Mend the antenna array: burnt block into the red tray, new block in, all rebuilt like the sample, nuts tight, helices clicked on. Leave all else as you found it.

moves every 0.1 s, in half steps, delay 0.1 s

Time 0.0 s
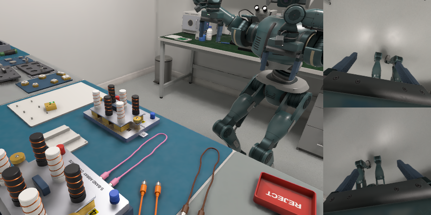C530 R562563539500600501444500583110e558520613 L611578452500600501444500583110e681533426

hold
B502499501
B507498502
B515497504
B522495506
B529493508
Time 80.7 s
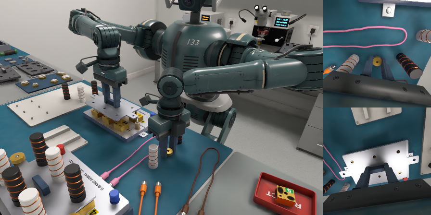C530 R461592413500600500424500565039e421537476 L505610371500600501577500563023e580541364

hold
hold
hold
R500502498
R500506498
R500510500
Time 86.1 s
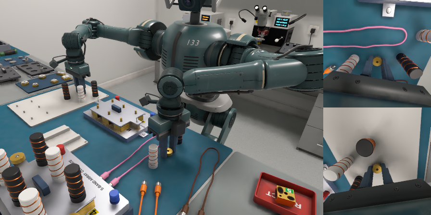C530 R416607464500600500424500565023e412554539 L505610371500600500577500563023e580541364

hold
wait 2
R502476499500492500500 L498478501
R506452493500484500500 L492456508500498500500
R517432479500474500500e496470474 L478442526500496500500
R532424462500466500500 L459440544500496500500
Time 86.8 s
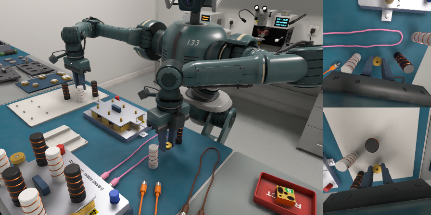C530 R417600463500600500418500558023e412553538 L504603372500600500577500564023e579540365

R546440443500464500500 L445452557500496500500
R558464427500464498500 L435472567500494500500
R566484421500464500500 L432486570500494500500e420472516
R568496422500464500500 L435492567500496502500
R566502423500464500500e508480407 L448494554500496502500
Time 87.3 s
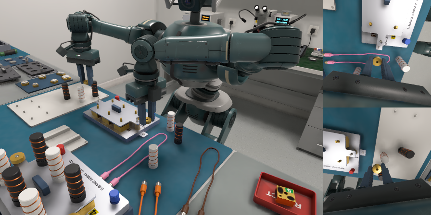C530 R431589445500600501404500526023e409544518 L488594390500600500573500568023e562531368

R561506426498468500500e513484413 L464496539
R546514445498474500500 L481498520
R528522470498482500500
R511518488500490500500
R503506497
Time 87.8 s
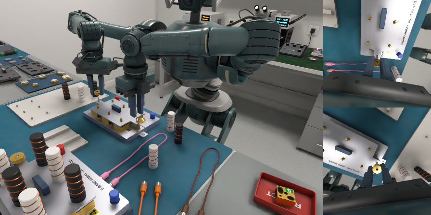C530 R443592431500600501400500502023e411541498 L481593397500600500572500569013e552529371

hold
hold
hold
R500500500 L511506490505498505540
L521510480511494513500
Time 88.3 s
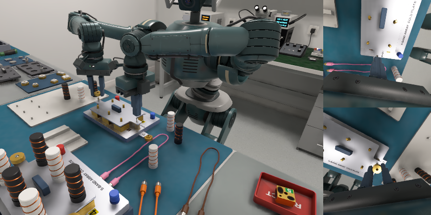C530 R443592430500600501400500501023e411542497 L481593397499600501572500569000e552529371

L530516470518490519500
L535520467522490522500
L532526469521492524500
L526530475522494522500
L513534487518496519500
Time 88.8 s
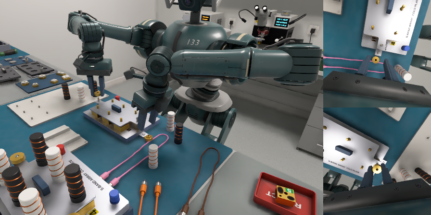C530 R444592430500600501400500501023e411542497 L489599388479596518566500575040e572539365

L503534497513498515500
L498530501509500512500
L498526501508500510500
L500518500507500506500
L500512500505500503460
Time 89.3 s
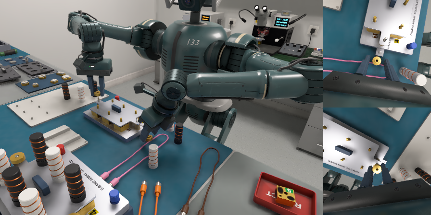C530 R444593430500600501400500501023e411542497 L490607388468590528565500576040e582548363

hold
L500502500
hold
hold
hold
L500492500
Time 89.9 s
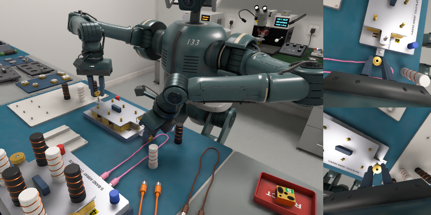C530 R444593430500600501400500501023e411542497 L490608388466589530565499576024e583550363

L500482500
L500476500
L500476500
L505480495494500492500
L511486488485500484500
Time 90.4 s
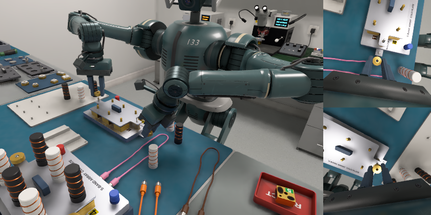C530 R444593430500600501400500501023e411542497 L490603387467590529565499576024e583548363

L514494485481500477500
L516498485477500474500
L516500483477500474500e459462507
L516500483478500472500
L517498481478500472500
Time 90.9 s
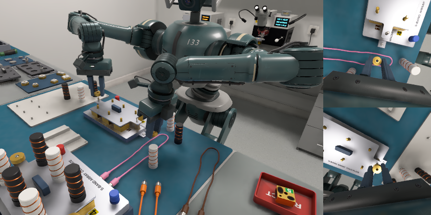C530 R444593430500600501400500501023e411542497 L494602383489599510565499576024e576540364

L517500481475500474500
L516500483475500474500
L516498483478500472500
L516500483478500472500
L516502483477500474500
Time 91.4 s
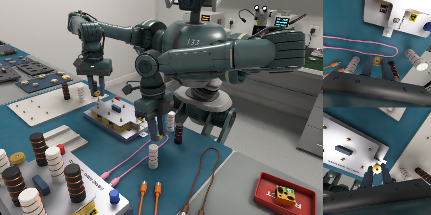C530 R444593430500600501400500501023e411542497 L499602378515598488565499576024e564533367

L516500483477500474500
L516498483478500472500
L516500483478500472500
L516500483477500474500
L516500483477500474500
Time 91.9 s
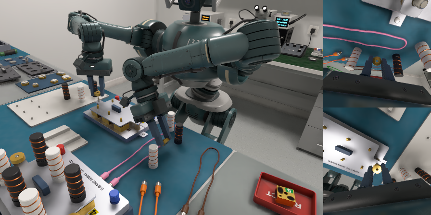C530 R444593430500600501400500501023e411542497 L503602373539586467565499576024e552529371

L516500483475500474500
L516502483476500472500
L516504485479500475500
L511510488484500480500
L508518492489500487500
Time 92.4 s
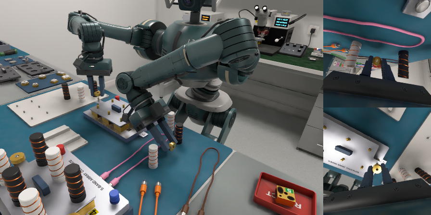C530 R444593430500600501400500501023e411542497 L508603369557565451565500576024e540530375

L505520495494500492500
L502518499
L500514500
L500510500
L500506500
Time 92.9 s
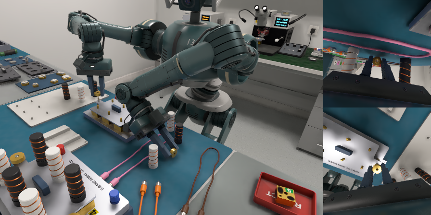C530 R444593430500600501400500501023e411542497 L509608368561560448565499576024e536533376

hold
hold
L500502502501500502500
L500502502503500503518
L500502500
hold
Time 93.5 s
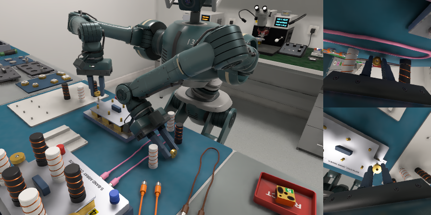C530 R444592430500600501400500501023e411542497 L509608368560561449565499576027e536534376

L500500500500500502500
hold
L500500500506500508500
L500500500513500515500
L500500498519500523500
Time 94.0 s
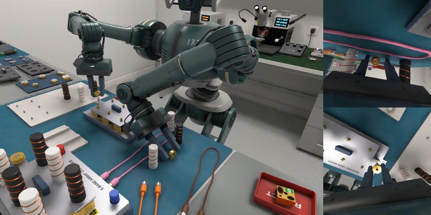C530 R443593430500600501400500501023e411542497 L509608368558564450565500576042e538533375

L500500500523500526500e560486481
L502500500524500528500
L502500500524500528500
L500502498524500528500
L500500498522500528500
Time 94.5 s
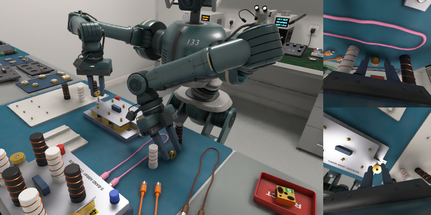C530 R444593430500600501400500501023e411542497 L509608368540585466565500576042e555531369

L502500500522500528500
L500500500524500528500
L500500500525500526500
L500500500525500526500
L500500500524500528500
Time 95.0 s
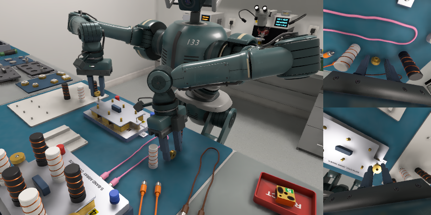C530 R444593430500600501400500501023e411542497 L509608368515598488565500576042e574536366

L502502500524500528500
L502502500524500528500
L500500500524500528500
L500500500522500528500
L500500500522500528500
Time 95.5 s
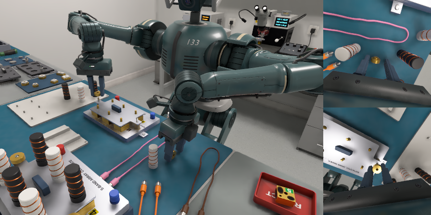C530 R444593430500600501400500501023e411542497 L509608368488599511565499576042e591544366

L500500500524500528500
L500500498524500528500
L502500499524500528500
L502500500524500528500
L500500502523500526500
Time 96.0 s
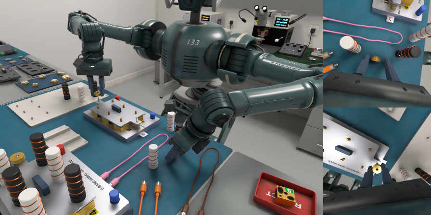C530 R444593430500600501400500501023e411542497 L509608368462587532565500576042e603553368

L498500501521502524500
L500500498516500518500
L500500498509500512500
L500498500504500507500
hold
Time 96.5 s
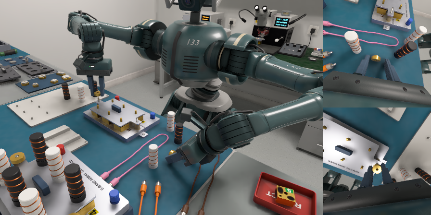C530 R444593430500600501400500501023e411542497 L509608367447571546565500576042e608558370

hold
L500500500500500500460
L500500500500500500460
L500500500500500500460
hold
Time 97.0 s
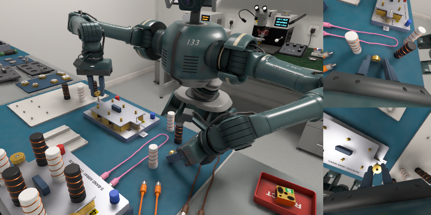C530 R444593430500600501400500501023e411542497 L509608367446570546565500576032e608558371

hold
hold
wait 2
L502492500499500496500
L502486500494500492500
L500488502487500485500e487478495
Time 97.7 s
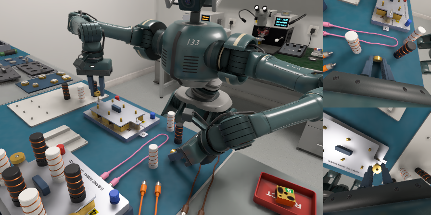C530 R444593430500600501400500501023e411542497 L510608367447571546565499576023e608558371

L500494500481500477500
L500498498477500474500
L500500500476500472500
L500500500476500472500
L500498500476500472500
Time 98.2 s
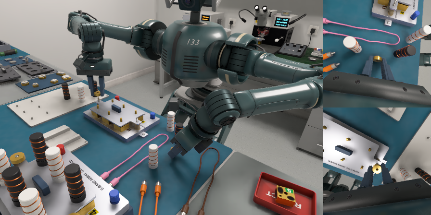C530 R444593430500600501400500501023e411542497 L510606367464588532565500576023e603551368

L500498498476500472500
L500500498476500472500
L500500500476500472500e450466492
L500500500476500472500
L500500500476500472500
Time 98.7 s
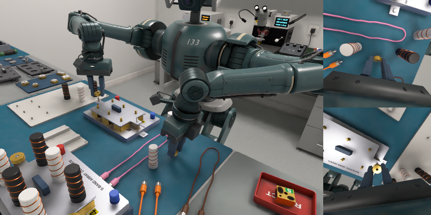C530 R444593430500600501400500501023e411542497 L510606367489599510565500576023e591543366

L500500500476500472500
L500498500476500472500
L500498498478500472500e437468506
L500500498478500472500
L500498500476500472500
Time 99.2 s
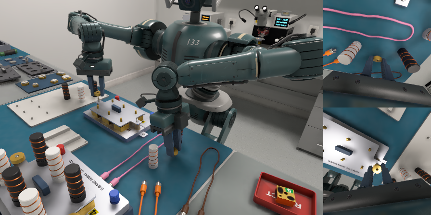C530 R444593430500600501400500501023e411542497 L510606367516598487566499576023e574535366

L500500500476500472500
L500500500475500474500
L500500500475500474500
L500500500478500472500
L500500500480500473500
